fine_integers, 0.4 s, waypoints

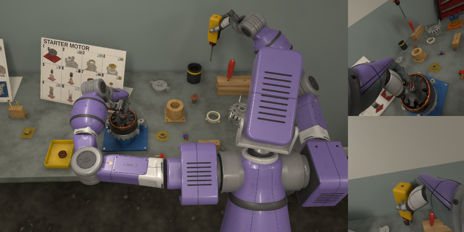R 688 58 428, 33 63 -71, 93 -34 13, 34, tips 24 28 127, 21 79 127, 3 75 128, -13 71 123. L 468 443 180, 1 0 -100, -81 58 -1, 8, tips 15 -36 123, 23 -58 124, 6 -59 124, -10 -41 61. Base. Camera -467 291 1151, 68 -4 -73, -4 -100 2
68784,5797,42828,-21112,-15665,-9825,3435,2369,2770,12666,2054,7890,12661,288,7521,12761,-1293,7146,12322,46828,44305,17980,-14328,27843,-47,755,1545,-3587,12309,2325,-5774,12422,610,-5909,12440,-990,-4131,6068,0,0,0

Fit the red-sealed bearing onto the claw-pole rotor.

69007,5949,42812,-21119,-15651,-9774,1967,1856,6737,11062,2103,6242,12430,394,6151,12419,-1240,6051,12112,46923,44309,17823,-14337,27970,3,785,1547,-3569,12302,2340,-5945,12493,672,-6010,12532,-988,-4134,6091,-1,-5,1
